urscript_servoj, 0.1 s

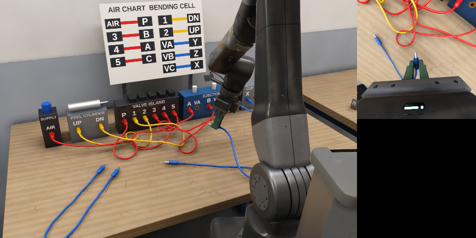R joints -10 32 97 18 43 -61, 514 61 104, 13 23 -96, 85 -52 -1, 12. Torso joints 478. Base. Camera -433 259 642, 88 -6 -48, -6 -100 2
servoj([-0.1684, 0.5516, 1.6977, 0.3101, 0.7437, -1.0693])
rq_move(226)
set_torso([0.478])
set_base([0.000, 0.000, 0.0000])

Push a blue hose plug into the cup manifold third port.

servoj([-0.0617, 0.6165, 1.5878, 0.2901, 0.7849, -1.0547])
rq_move(254)
set_base([0.000, 0.000, -0.0002])
